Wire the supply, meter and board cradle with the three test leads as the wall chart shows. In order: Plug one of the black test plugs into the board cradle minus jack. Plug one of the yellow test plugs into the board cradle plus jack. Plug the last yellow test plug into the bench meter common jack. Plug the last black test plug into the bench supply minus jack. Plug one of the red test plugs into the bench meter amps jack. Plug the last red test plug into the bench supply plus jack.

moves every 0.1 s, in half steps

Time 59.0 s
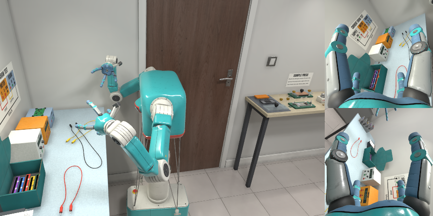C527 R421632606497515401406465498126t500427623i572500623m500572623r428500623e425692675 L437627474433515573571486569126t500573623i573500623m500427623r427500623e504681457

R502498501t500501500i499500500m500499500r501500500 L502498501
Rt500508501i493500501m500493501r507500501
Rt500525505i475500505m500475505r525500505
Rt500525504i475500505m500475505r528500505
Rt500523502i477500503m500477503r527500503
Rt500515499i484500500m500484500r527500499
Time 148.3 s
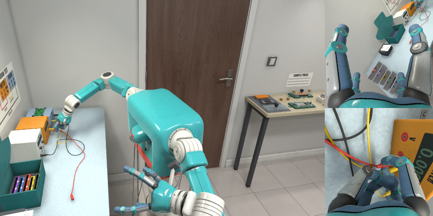C527 R351716579454588488422466553000t500519593i514500621m500514620r519500571e419652641 L487627380412515545543486589126t500573623i573500623m500427623r427500623e555681387

R487508490
R493502495
hold
R500496500
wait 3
R496498501
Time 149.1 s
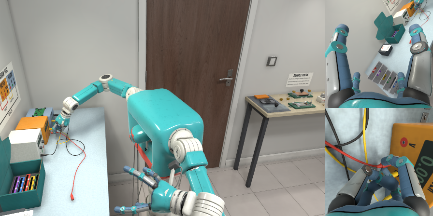C527 R349717578454588488422466553000t500519595i514500621m500514620r520500570e417655639 L487627380412515545543486589126t500573623i573500623m500427623r427500623e555681387

R490496501
R488496498
R490498499
R496498499498500500500
hold
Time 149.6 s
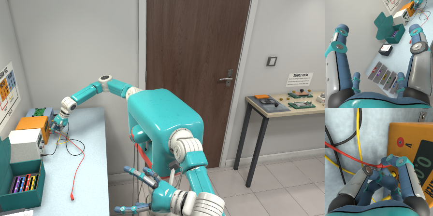C527 R346717578454588488422467553000t500519594i514500621m500514620r519500570e416656638 L487627380412515545543486589126t500573623i573500623m500427623r427500623e555681387

R498498500
hold
hold
R494496499
R488494498
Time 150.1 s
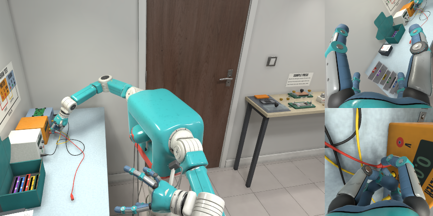C527 R346717578454588488422467553000t500519595i514500621m500514620r520500570e416656638 L487627380412515545543486589126t500573623i573500623m500427623r427500623e555681387

R484494498
R484494498
R482492498
R480492497
R482492498
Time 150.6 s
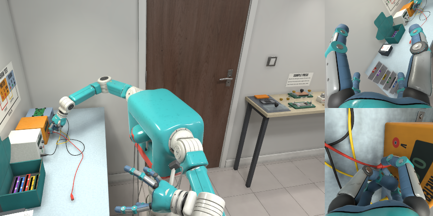C527 R343717577455588488422468553000t500519594i514500621m500513620r519500570e414657636 L487627380412515545543486589126t500573623i573500623m500427623r427500623e555681387

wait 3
R488490498
hold
hold
R496494499
R504496503
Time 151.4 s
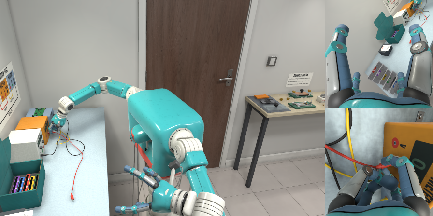C527 R343717577455588488422467553000t500519593i514500621m500513620r519500571e414657636 L487627380412515545543486589126t500573623i573500623m500427623r427500623e555681387

R506496503
hold
hold
Ri509500498m500509498
Ri511500498m500511498
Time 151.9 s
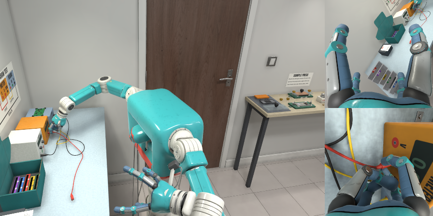C527 R343717577454588487422467553000t500519594i515500620m500514620r520500570e415657637 L486627380412515545543486589126t500573623i573500623m500427623r427500623e555681387

Ri511500498m500511498
R502498500i515500500m500514500
Ri507500503m500508503
Ri503500504m500504505
Ri498500503m500499504
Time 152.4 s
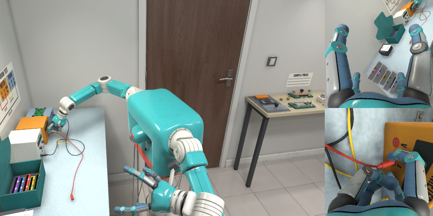C527 R344717577454588488422467553000t500519593i529500621m500529620r519500571e415657637 L487627380412515545543486589126t500573623i573500623m500427623r427500623e555681387

Ri497500502m500498503
Rm500498501
hold
hold
R516482504
R529464508
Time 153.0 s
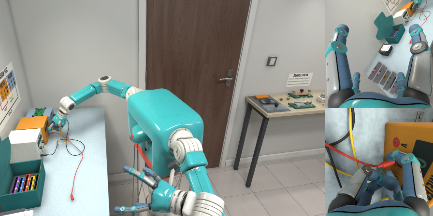C527 R345716578454588487422467553000t500519594i527500623m500527623r520500570e416656638 L486627380412515545543486589126t500573623i573500623m500427623r427500623e555681387

R538444505502496500500
R541436495504490497500
R543452461509476493500
R546476423513464490500
R545494405515460490500
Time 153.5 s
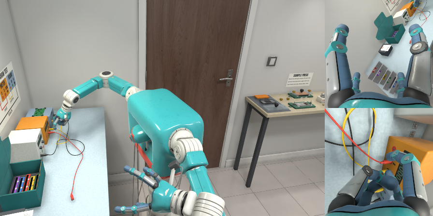C527 R356704570460591486413468537000t500519594i527500623m500527623r519500570e416650638 L487627380412515545543486589126t500573623i573500623m500427623r427500623e555681387

R541500401515458492500
R541502401515458494500e450532439
R544502399512460498500
R544502399512460502500
R541504401512460504500
